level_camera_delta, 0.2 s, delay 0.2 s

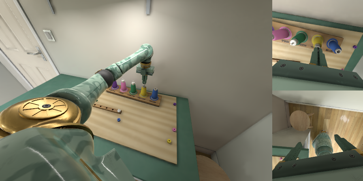R 446 326 -123, 0 100 -1, 3 -1 -100, 110. L 59 384 571, 0 100 0, 93 0 -38, 4. Base. Head 48 39. Camera 545, 0 63 78, 100 0 0

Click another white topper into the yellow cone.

R500500500 L500517500500500500496 B500500500 E499500
